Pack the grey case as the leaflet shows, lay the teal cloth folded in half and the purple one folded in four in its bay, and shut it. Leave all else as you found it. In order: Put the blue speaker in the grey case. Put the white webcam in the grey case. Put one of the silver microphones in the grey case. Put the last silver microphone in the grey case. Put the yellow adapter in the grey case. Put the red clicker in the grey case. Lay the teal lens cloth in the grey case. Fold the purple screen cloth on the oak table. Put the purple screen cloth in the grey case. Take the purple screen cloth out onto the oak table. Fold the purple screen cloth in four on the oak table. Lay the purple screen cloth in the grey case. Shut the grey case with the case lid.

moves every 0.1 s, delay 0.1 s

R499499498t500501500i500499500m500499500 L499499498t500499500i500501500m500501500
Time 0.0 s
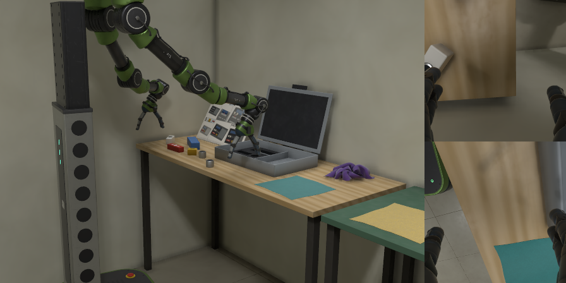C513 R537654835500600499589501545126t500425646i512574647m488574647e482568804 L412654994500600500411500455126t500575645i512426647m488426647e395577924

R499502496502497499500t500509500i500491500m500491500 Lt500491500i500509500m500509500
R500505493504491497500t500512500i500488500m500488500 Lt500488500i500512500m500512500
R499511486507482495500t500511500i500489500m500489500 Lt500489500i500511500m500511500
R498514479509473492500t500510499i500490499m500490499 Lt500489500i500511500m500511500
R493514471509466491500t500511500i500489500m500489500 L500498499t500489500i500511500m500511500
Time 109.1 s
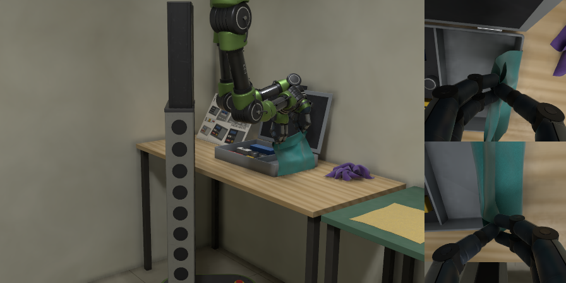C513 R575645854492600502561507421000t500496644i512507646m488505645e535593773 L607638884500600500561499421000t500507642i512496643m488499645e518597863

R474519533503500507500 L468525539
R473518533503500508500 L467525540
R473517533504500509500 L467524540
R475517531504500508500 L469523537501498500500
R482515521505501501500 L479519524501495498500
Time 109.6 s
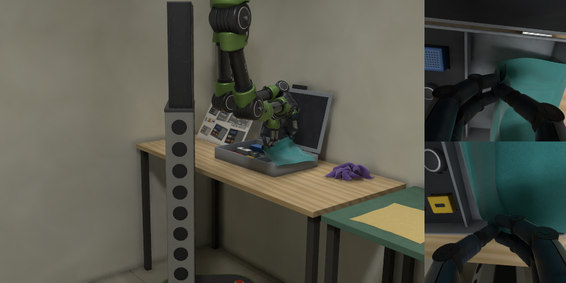C513 R564653868481598506560516422000t500496644i512507646m488505645e537590781 L594649901501600499561499421000t500507642i512496643m488499645e515597861

R491515508504501492500 L491514508502490496500
R500514493504501483500 L504509490502485494500
R506514484504501477500 L513506478503482493500
R509512480504502476500 L516504474502482493500
R509510482503502478500 L516503476502485493500
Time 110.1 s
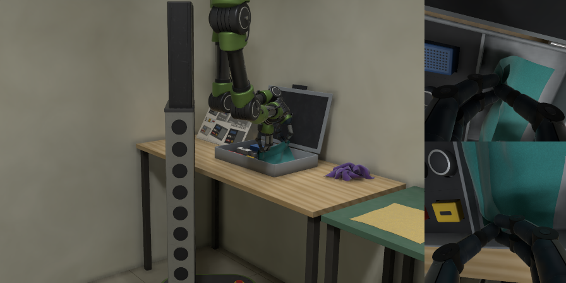C513 R563659870497599511562510422000t500496644i512507646m488505645e530593774 L594654901507600502574497433000t500507642i512496643m488499645e509597856

R506506489502501485500 L511502485501490495500
L505501492
hold
R500500499 L500499499500499499500
L499499499
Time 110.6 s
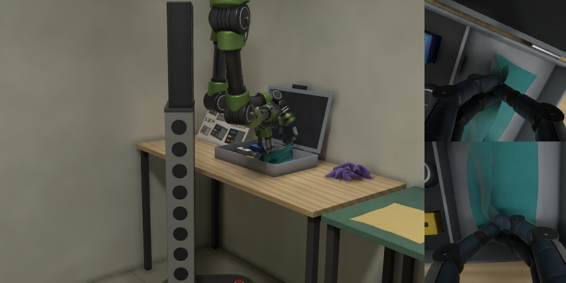C513 R565661866514598514562502421000t500496644i512507646m488505645e527595770 L598655896511599504581493442000t500507642i512496643m488499645e506597855

hold
Lt500481489
L499499499
hold
hold
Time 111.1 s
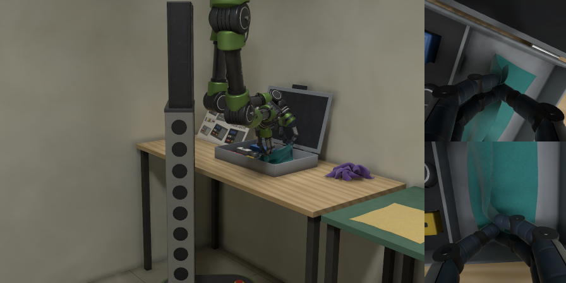C513 R565661866514598514562502421000t500496644i512507646m488505645e527595770 L598655896512599504581493442000t500507642i512496643m488499645e506597855

hold
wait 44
R497502499502501501500 L502506492498505495500
R495505498503502502500 L505513484496511489500
R493508497505502503500 L507521476495516484500
R493510495505503503500 L509525472495518481500
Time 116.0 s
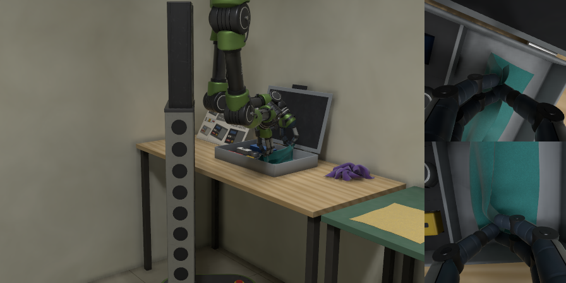C513 R564662866513598515561505421000t500496644i512507646m488505645e526595768 L599658893518598501576486436000t500507642i512496643m488499645e505596854

R495513494505502503500 L509526473496517482500
R499515493504502503500 L509525477497514484500
R502518491504502502500 L508523481497512487500
R504519489503501502500 L508522484497509489500
R505520488503501501500 L507520486498508491500
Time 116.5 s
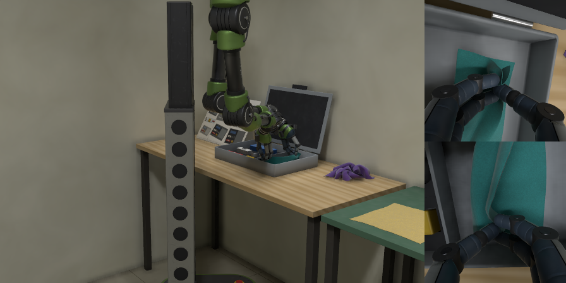C513 R564668864509597521558512419000t500496644i512507646m488505645e526596766 L603668884539592489555468423000t500507642i512496643m488499645e506597854

R506518489502501501500 L506518488499506493500
R504513492 L504512491499504496500
hold
R500502498
hold
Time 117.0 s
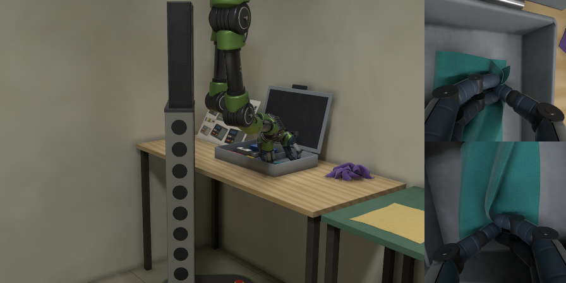C513 R566674861508597523557515419000t500496644i512507646m488505645e526596765 L606674880545588485548462421000t500507642i512496643m488499645e508597856

hold
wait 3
L500500500
hold
hold
hold
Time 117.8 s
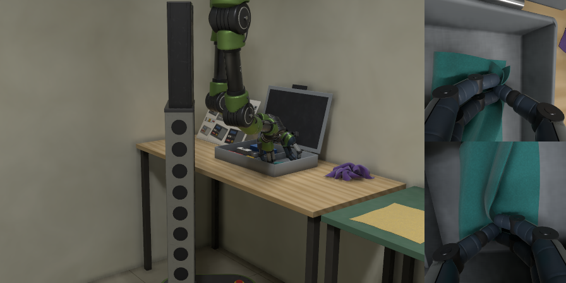C513 R566674861508597523557515419000t500496644i512507646m488505645e526596765 L606674880545588485547462421000t500507642i512496643m488499645e508597856

R498494502 L493488508
R496489506 L486476518
R491484511 L477466529
R486483516 L472463535
R483485519 L469469538
R483489520 L469477537
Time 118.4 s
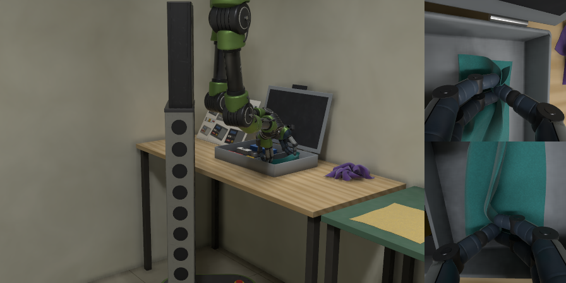C513 R563670865508597523557514419000t500496644i512507646m488505645e526596766 L599664890545588485547462421000t500507642i512496643m488499645e508597853

R486494517 L473486532
R489497512 L478493526
R493499507 L487498515
R497499502 L495501504
R503499495 L506502490
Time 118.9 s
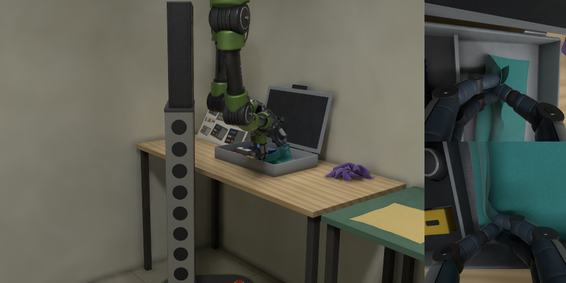C513 R558668871508597523557514419000t500496644i512507646m488505645e526595769 L590659901545588485547462421000t500507642i512496643m488499645e510597853

R507499489 L515502479
R511499483 L522504470
R514500480 L525507466
R515501479 L525513464
R514502480 L524517465
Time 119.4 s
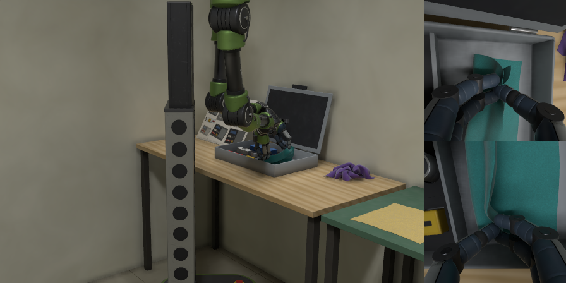C513 R562668866508597523557515419000t500496644i512507646m488505645e525596765 L598662892544588485548462420000t500507642i512496643m488499645e507597853

R512501483 L522518469
R509501486 L518517474
R506502490 L511512483
R502503495 L505509491
R498506500 L499509499
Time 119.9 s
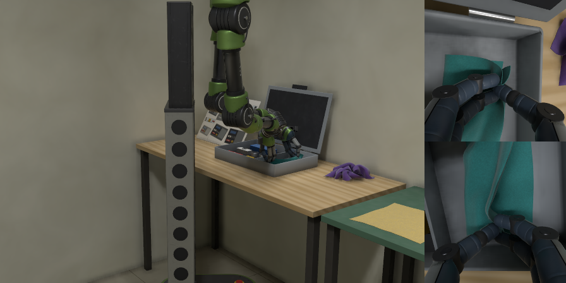C513 R567669860508597523557515419000t500496644i512507646m488505645e525596763 L606668881544588485548462421000t500507642i512496643m488499645e507597855

R495510504 L495510504
R493512507 L493511507
R493512508 L493511508
R493510507 L494509507
R495507505 L495506505
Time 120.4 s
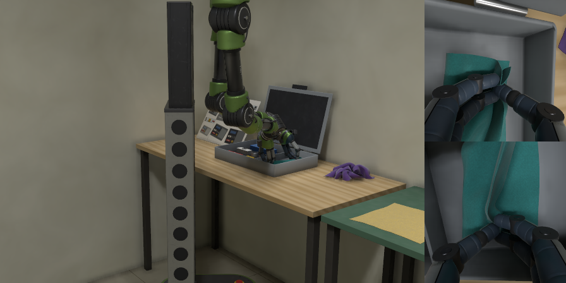C513 R565673862508597523557514419000t500496644i512507646m488505645e526596766 L604673883545588485548462421000t500507642i512496643m488499645e509597856

hold
L497500501
R498500500 L498499500
hold
hold
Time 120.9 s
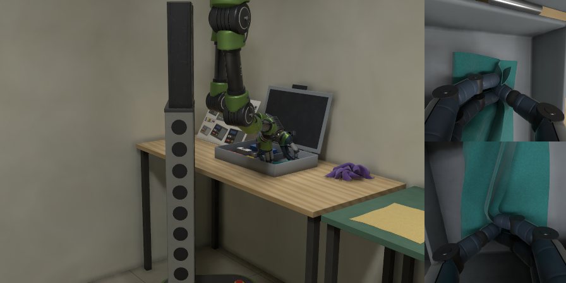C513 R564674863508597523557515419000t500496644i512507646m488505645e526595766 L603674884545588485547462421000t500507642i512496643m488499645e509597856

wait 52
R499498499 L499497500
R497494502 L495487505
R494488505 L490474511
R491482510 L483460520
R488477514 L477451527
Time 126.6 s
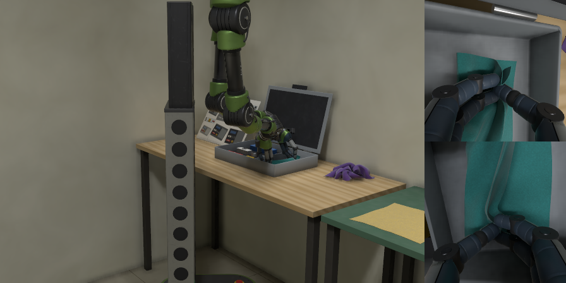C513 R563671865508597523557514419000t500496644i512507646m488505645e526596766 L601667887545588485547462421000t500507642i512496643m488499645e508597854

R486476518 L473450530
R485478520 L473455529
R486485518 L477469524
R488492515 L482484519
R491501510 L489500512
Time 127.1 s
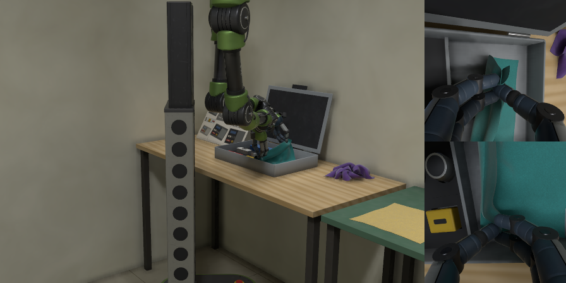C513 R558664872508597523557514419000t500496644i512507646m488505645e526595769 L591652899545588485547462421000t500507642i512496643m488499645e508596851

R494507505 L495511507
R499510498 L501516499
R504509491 L506516492
R511506483 L513512481
R516503475 L520510472
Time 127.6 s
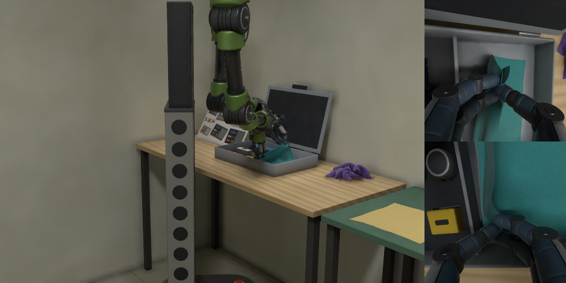C513 R558667872508597523557514419000t500496644i512507646m488505645e526595769 L592657898545588485547462421000t500507642i512496643m488499645e509597852

R520501470 L525513466
R522500467 L527518465
R522501468 L525521468
R521501470 L521522473
R517502475 L516519479
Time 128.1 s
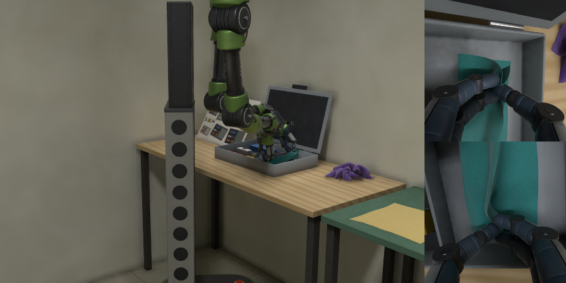C513 R567668859508597523557515419000t500496644i512507646m488505645e525596763 L602664885544588485548463420000t500507642i512496643m488499645e507597854

R512503481 L510515485
R507504489 L505511491
R502505496 L502508496
R496508503 L499508499
R492511510 L498509501
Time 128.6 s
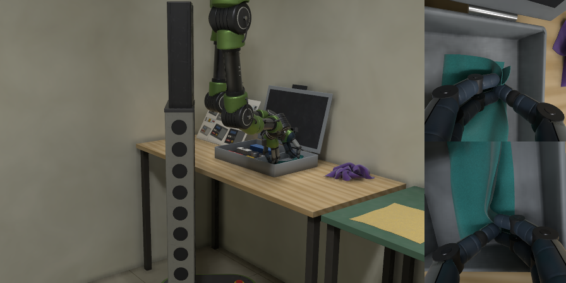C513 R570670855508597523557515419000t500496644i512507646m488505645e525596761 L605670882545588485548462420000t500507642i512496643m488499645e508597855

R489512514 L496510503
R488512515 L496510504
R488509514 L496509503
R489506513 L496507501
R493503509 L497504500
